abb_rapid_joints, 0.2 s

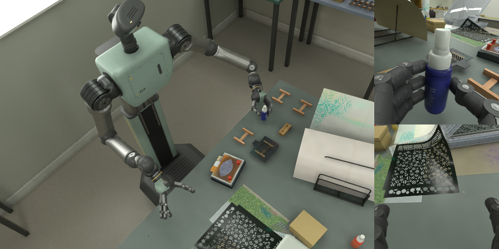R joints -17 7 3 127 -15 -54 105, 539 -241 962, 82 5 -58, 7 -100 0, 126, tips 0 -76 145, 23 99 133, 0 74 146, -23 102 129. L joints -21 42 16 67 -51 46 96, 437 465 856, 81 -57 -16, -57 -82 0, 28, tips 0 24 144, 23 -21 147, 0 -21 146, -23 -21 147. Torso joints 830. Base. Camera 1108 -444 2293, -52 31 -80, 66 73 -15
T_ROB_R: MoveAbsJ [-16.6,6.9,3.4,126.5,-14.5,-53.9,105.0], vmax, fine, tool0;
T_ROB_R: g_MoveTo 126.1;
T_ROB_R: Set_thumb [0.0,-75.6,144.9];
T_ROB_R: Set_index [23.0,98.8,132.6];
T_ROB_R: Set_middle [0.0,74.2,146.4];
T_ROB_R: Set_ring [-23.0,102.5,129.0];
T_ROB_L: MoveAbsJ [-20.9,41.8,16.0,66.7,-50.7,45.5,96.2], vmax, fine, tool0;
T_ROB_L: g_MoveTo 28.1;
T_ROB_L: Set_thumb [0.0,24.3,144.4];
T_ROB_L: Set_index [23.0,-21.2,146.7];
T_ROB_L: Set_middle [0.0,-21.5,146.4];
T_ROB_L: Set_ring [-23.0,-21.3,146.5];
Set_torso [830.0];
Set_base [0.0,0.0,0.0];

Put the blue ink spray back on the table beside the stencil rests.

T_ROB_R: MoveAbsJ [-16.7,7.0,3.6,126.6,-14.8,-53.8,105.2], vmax, fine, tool0;
T_ROB_R: Set_thumb [0.0,-75.7,144.8];
T_ROB_R: Set_index [23.0,102.3,129.2];
T_ROB_R: Set_ring [-23.0,102.5,128.9];
T_ROB_L: MoveAbsJ [-14.7,44.3,6.9,56.2,-50.9,53.5,92.3], vmax, fine, tool0;
T_ROB_L: g_MoveTo 13.4;
T_ROB_L: Set_thumb [0.0,-2.5,132.6];
T_ROB_L: Set_index [23.0,-7.0,142.3];
T_ROB_L: Set_middle [0.0,-7.9,141.9];
T_ROB_L: Set_ring [-23.0,-7.7,141.9];
Set_base [0.0,0.1,0.0];
